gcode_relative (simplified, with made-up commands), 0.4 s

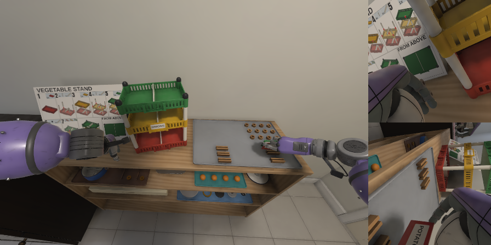R 539 -319 87, 75 12 -65, -15 99 2, 51, tips 15 -1 125, 16 85 126, 6 45 63, -10 42 56. L 350 345 97, 0 0 -100, -77 -64 0, 26, tips 15 -26 124, 23 -68 125, 6 -67 126, -10 -40 66. Base. Head 11 42. Camera 113 15 539, 73 14 -67, 19 -98 0

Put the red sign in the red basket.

T1 G91 G1 X-20.6 Y87.3 Z2.7 A0.9 B-2.3 C2.3 S36.4
T2 G91 G1 X0.0 Y0.0 Z0.0 A0.0 B0.0 C0.0 S26.2
